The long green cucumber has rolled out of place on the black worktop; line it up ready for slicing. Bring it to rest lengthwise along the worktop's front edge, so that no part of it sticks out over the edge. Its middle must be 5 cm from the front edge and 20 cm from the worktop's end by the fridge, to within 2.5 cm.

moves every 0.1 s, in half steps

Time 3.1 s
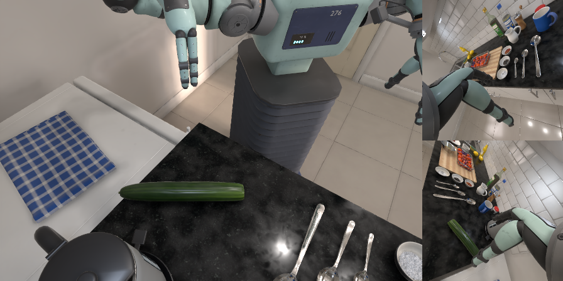C551 R491564345500600500518500402080t513490603i518589604m503590605e448561414 L593583342500600500482500598081t513510603i518411604m503410605e661545387

R502496504 L502498502
R500504498t500501500i500499500m500499500
R498514488 L502496504
R496530476500502500500t500504501i500497501m500497500
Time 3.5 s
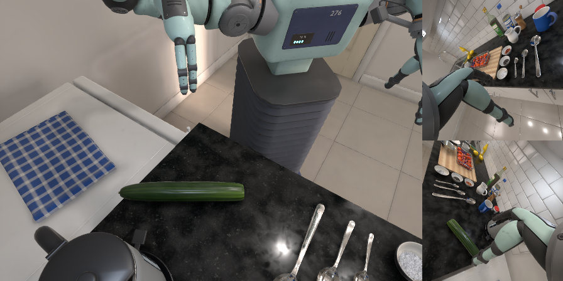C551 R490566342500600500517500402080t513491603i518588604m503589605e448562414 L593582342500600500482500598081t513510603i518411604m503410605e661545387

R492546466500506500500t500502501i500499501
R490560460498508500500t500500501m500499500 L502498502
R490574458498508500500t500500501i500499500m500499500
R490584460498510500500
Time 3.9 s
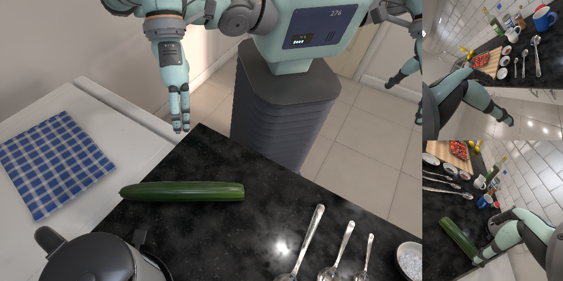C551 R487582333500600500511500401080t513492604i518584606m503587605e447564414 L593583342500600500482500598081t513510603i518411604m503410605e661545387

R492588464498510500500i500502499
R494592470498510500500t500503501i500502500m500499500
R494594476500510500500t500501500i500504499
R496590484500510500500t500502500i500502499
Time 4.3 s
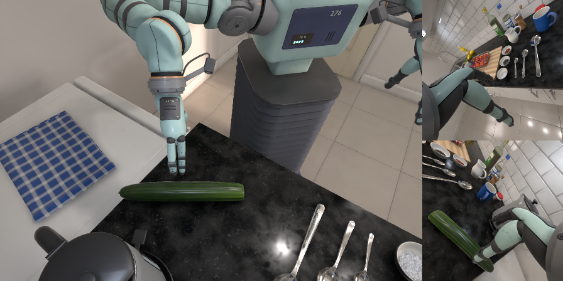C551 R486603326500600501504501400079t513494605i518586605m503586605e447564413 L593583342500600500482500598081t513510603i518411604m503410605e661545387

R498584490498508500500t500508502i500497501m500497501
R500570494498506500500t500501500i500499500m500499500
R500558500t500499500
R500542502t500499500
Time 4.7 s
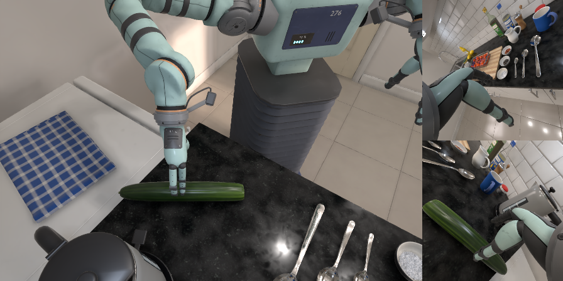C551 R485619324500600500500500400074t513496605i518582606m503585605e450557411 L593583342500600500482500598081t513510603i518411604m503410605e661545387

R500528504t500511501i500496501m500496500
R500514504t500500499i500502499m500499500
R502502504t500509501i500498500m500496500
Rt500493499i500505499m500501500
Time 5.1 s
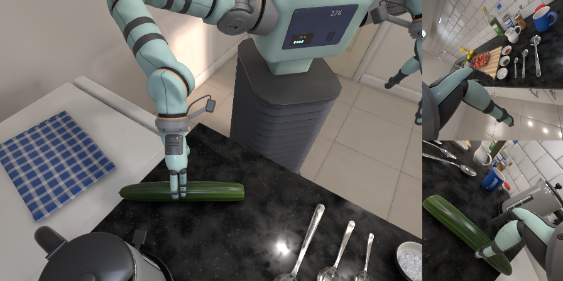C551 R485622324500600500500500400064t513503606i517578607m503582605e453553410 L593583342500600500482500598081t513510603i518411604m503410605e661545387

Rt500494499i500504498
Ri500505498
hold
hold
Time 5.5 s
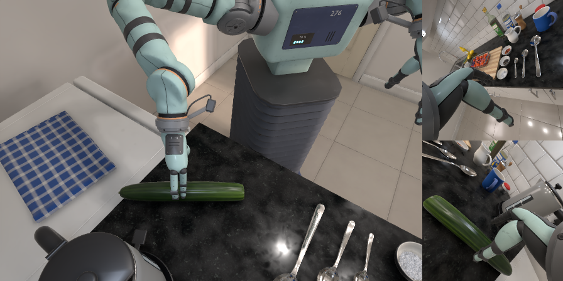C551 R485622324500600500500500400073t513496605i517580607m503583605e453553410 L593583342500600500482500598081t513510603i518411604m503410605e661545387

R500492506
R502490508
hold
hold
hold
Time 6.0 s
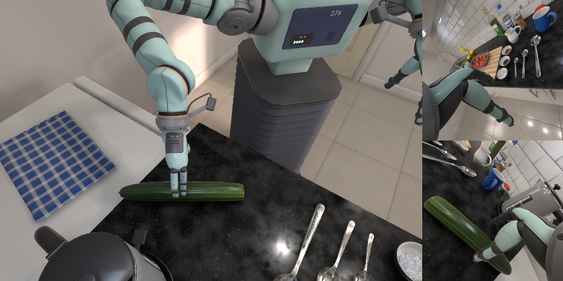C551 R485622324500600500500500400073t513495605i517580607m503583605e452555410 L593583342500600500482500598081t513510603i518411604m503410605e661545387

R500508504t500501500
R500522502t500504501i500505499m500499500
R500536500t500502500i501506498m500498500
R500544498t500503500i501502499m500496500
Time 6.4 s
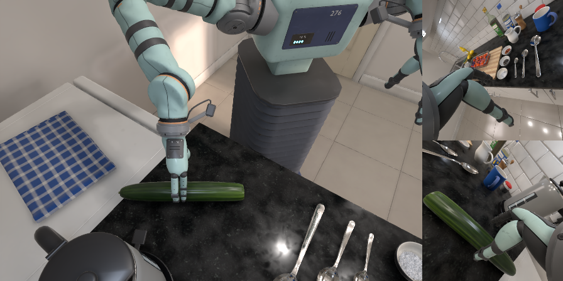C551 R485627324500600500500500400072t513498605i517582606m503582605e455550407 L593583342500600500482500598081t513510603i518411604m503410605e661545387

R500542500i500500499
R502536502t500503500i500498499m500496500
R500526502t500499500i500500499m500499500
R500516504t500504500i500504499m500499500
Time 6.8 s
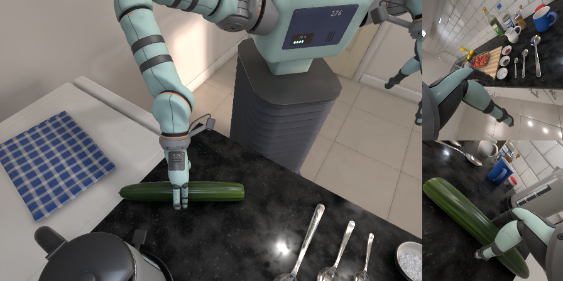C551 R485636323500600500500500400065t513500605i517577607m504578605e460549401 L593583342500600500482500598081t513510603i518411604m503410605e661545387

R502506504t500500499i500508498m500498500
Rt500502500i500502498
Ri500500499m500499500
Rt500506501i500501500m500498500
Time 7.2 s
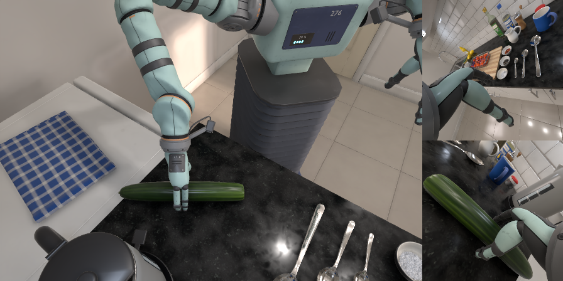C551 R485637323500600500500500400064t513502605i517579606m504577605e460549401 L593583342500600500482500598081t513510603i518411604m503410605e661545387

Rt500501500i500502499m500498500
Rt500505499i500495499m500493500
Rt500508499i500491499m500488500
Rt500510500i500491500m500488500
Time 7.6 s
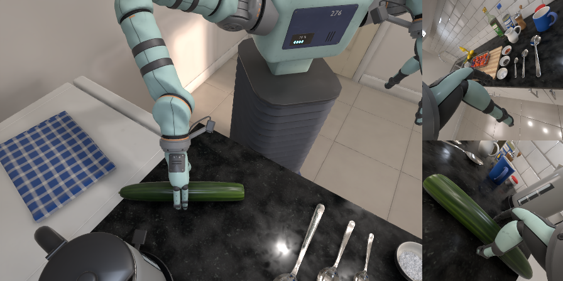C551 R485637323500600500500500400052t513508604i517576605m504570605e460549401 L593583342500600500482500598081t513510603i518411604m503410605e661545387

Rt500510500i500489500m500495500
Rt500503500i500489500m500495500
Rt499503500i500491500m500499500
Rt499498500
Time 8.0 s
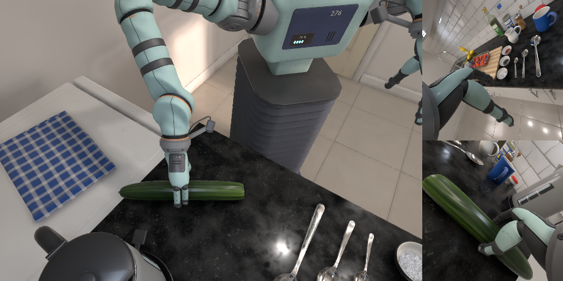C551 R485637323500600500500500400042t513511605i517565606m504565606e460549401 L593583342500600500482500598081t513510603i518411604m503410605e661545387

Rt500503499i500497499m500498499
Rt500509499i500494499m500495499
Rt501515498i500491498m500494498
R502494504t501515498
R502486504i500490499
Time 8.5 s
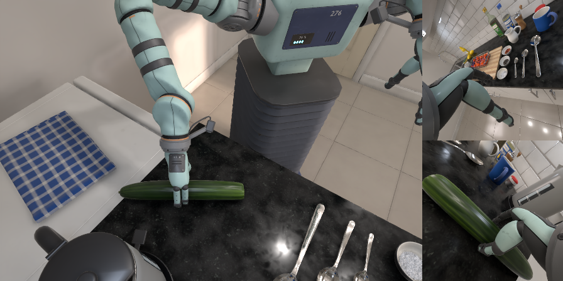C551 R485637323500600500500500400040t513511604i517564605m504564605e460549401 L593583342500600500482500598081t513510603i518411604m503410605e661545387

R500476502
R500466502t500515498
R502460504m500494499
R504460504i500490498
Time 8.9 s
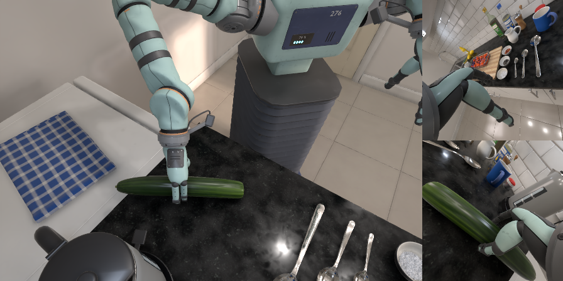C551 R485632323500600500500500400040t513511605i518564606m504564605e458548404 L593583342500600500482500598081t513510603i518411604m503410605e661544387

R502468504t501516498
R502480504
hold
hold
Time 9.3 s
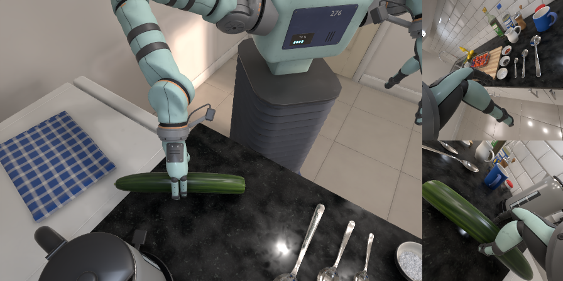C551 R485628323500600500500500400040t513511605i518563606m504564605e457548406 L593583342500600500482500598081t513510603i518411604m503410605e661545387

hold
hold
R514492510500502502500e502500496
R528492520500506502500e504496496
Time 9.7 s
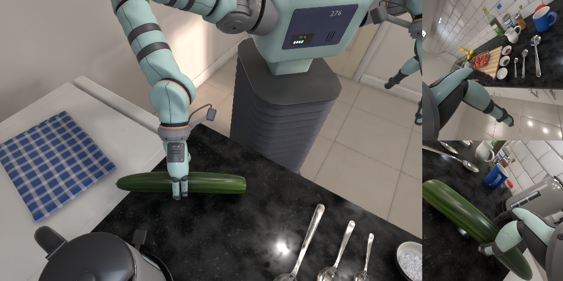C551 R486628324500600500499500400040t513511605i518563606m504564605e457549406 L593583342500600500482500598081t513510603i518411604m503410605e661544387

R542492528500514500500
R556490531500520500500m500494499
R564492537500526500500
R570492541500532500500
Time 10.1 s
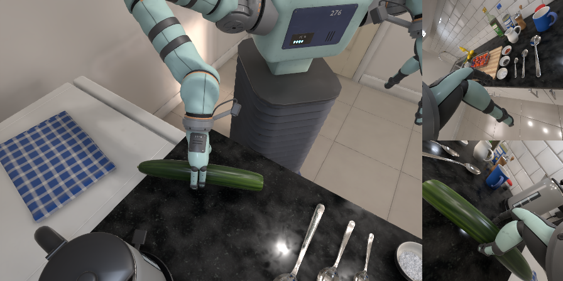C551 R497628330499600500485500401040t513511605i518563606m504564605e462543403 L593583342500600500482500598081t513510603i518411604m503410605e661544387

R573492543500536500500e564460459
R572494541500536498500e564472457
R572498541500536498500e561484453
R570502541500534500500e561494449
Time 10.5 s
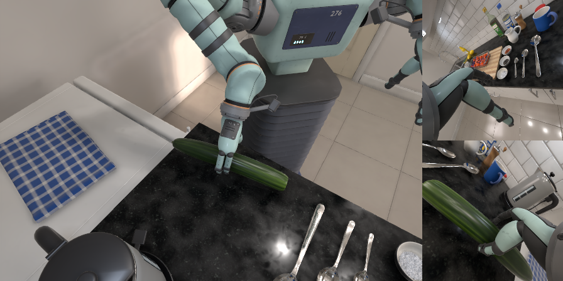C551 R513628339499600500458499409040t513511605i518563606m504564605e476536393 L593583342500600500482500598081t513510603i518411604m503410605e661544387

R564508537500528500500e553508449
R554516531500520498500e529534452
R536524522500512498500e508552458
R516530512500506498500e496552468
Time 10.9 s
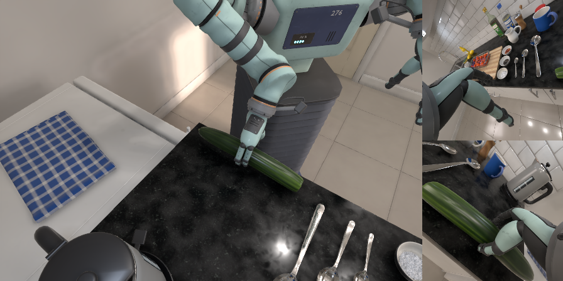C551 R525632345499600500444499417040t514511605i518563606m504564605e483542383 L593583342500600500482500598081t513510603i518411604m503410605e661544387

R504524506e494542480
R500514504e496524490
R502504504e498510496
R502498502e500504498
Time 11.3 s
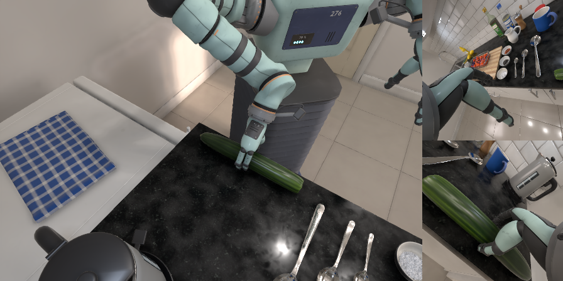C551 R526637346500600500443500418040t514511605i518563605m504564606e482548380 L593583342500600500482500598081t513510603i518411604m503410605e661545387

Re502504498
hold
R502498502
Rt500511499i500496499m500498499
Rt499500500i500505500m500506500
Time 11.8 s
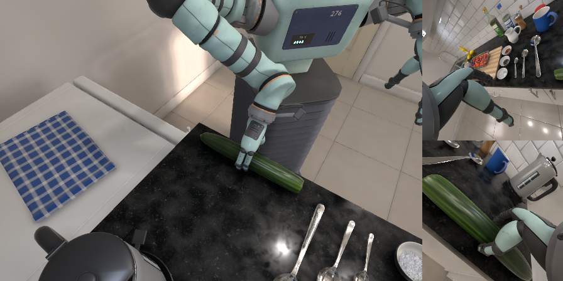C551 R526637346500600500443500418041t514511605i518564605m504565606e482548380 L593583342500600500482500598081t513510603i518411604m503410605e661545387

Rt499493500i500511500m500511500
Rt499492500i500511500m500511500
Ri500507500m500506500
hold
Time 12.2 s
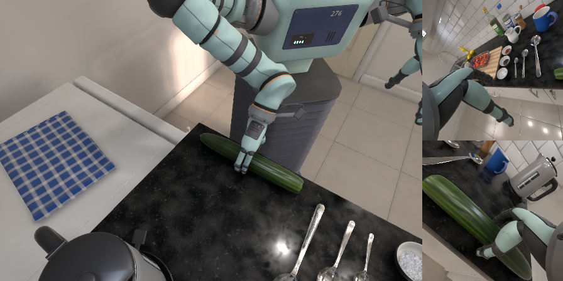C551 R526637346500600500443500418059t512504605i518575606m504575606e482548380 L593583342500600500482500598081t513510603i518411604m503410605e661545387

hold
R500494502t500498500i500502500m500502500
R500484504
R502470504t500497500i500503500m500503500
R504454504t500497500m500503500
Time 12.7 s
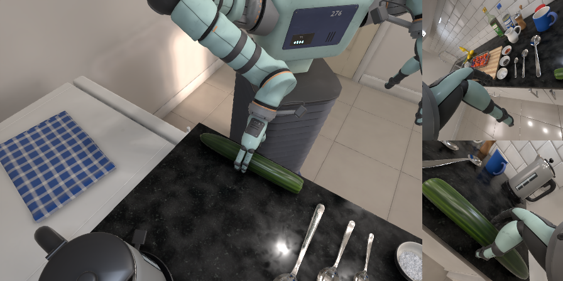C551 R526634346500600500443500418063t512501605i518578606m503577606e481547381 L593583342500600500482500598081t513510603i518411604m503410605e661545387

R504442508t500497500i500503500m500503500
R508432514t500497500i500503500m500503500e486478524
R512426518t500497500i500503500m500503500e488476526
R514434522t500497500i500503500m500504500e498476522
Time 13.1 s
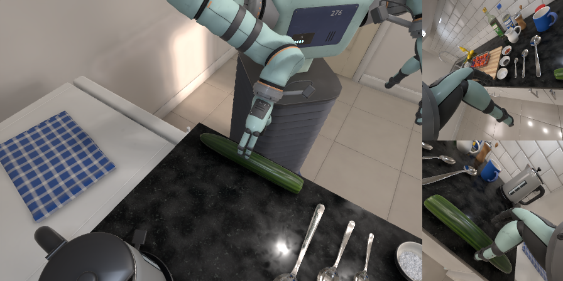C551 R527620348500600500443500418071t512497605i518581606m503581606e478541388 L593583342500600500482500598081t513510603i518411604m503410605e661544387

R516448524t500497500i500503500e504478516
R516460522t500497500i500503500m500504500e508482510
R514472520e508486506
R508486512e506494502
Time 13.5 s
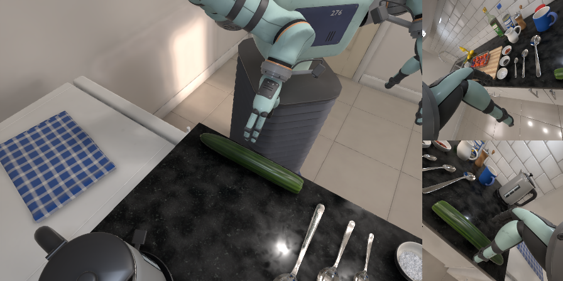C551 R530611352500600500443500418079t512494604i518586605m503585606e478537391 L593583342500600500482500598081t513510603i518411604m503410605e661544387

hold
hold
R500496502
hold
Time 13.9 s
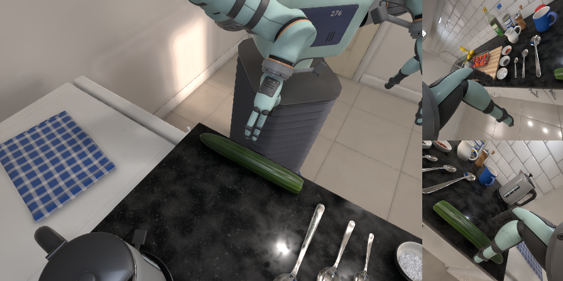C551 R531611353500600500443500418079t512493604i518586605m503586606e478537391 L593583342500600500482500598081t513510603i518411604m503410605e661545387

R502496504
hold
hold
hold
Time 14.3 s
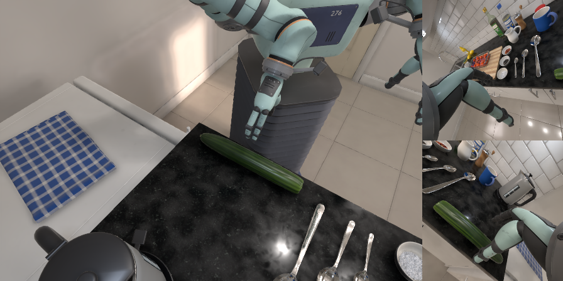C551 R531611353500600500443500418079t512493604i518586605m503586606e479537391 L593583342500600500482500598081t513510603i518411604m503410605e661545387

hold
hold
hold
hold
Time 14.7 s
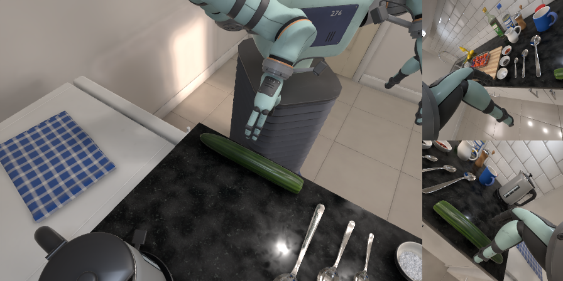C551 R531611353500600500443500418079t512493604i518586605m503586606e479537391 L593583342500600500482500598081t513510603i518411604m503410605e661545387

done
